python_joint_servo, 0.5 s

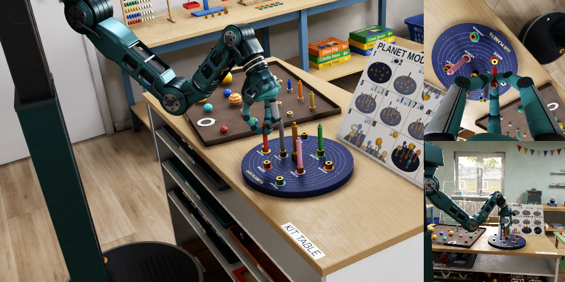R joints 43 40 99 -18 -102 -161, 427 -370 138, 0 0 -100, -32 95 0, 6, tips 0 -11 151, 10 6 151, -10 6 151. Torso joints 602. Base. Camera -9 -1519 755, 22 86 -46, 94 -31 -12
arm.servo_j([0.753, 0.692, 1.726, -0.315, -1.772, -2.816])
arm.gripper.move(0.006)
arm.move_thumb(0.000, -0.011, 0.151)
arm.move_index(0.010, 0.006, 0.151)
arm.move_middle(-0.010, 0.006, 0.151)
torso.move(0.602)
base.move(0.000, 0.000, 0.000)

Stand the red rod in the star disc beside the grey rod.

arm.servo_j([0.759, 0.645, 1.704, -0.307, -1.706, -2.799])
arm.gripper.move(0.005)
arm.move_thumb(0.000, 0.005, 0.142)
arm.move_index(-0.011, -0.005, 0.137)
arm.move_middle(0.013, -0.007, 0.135)
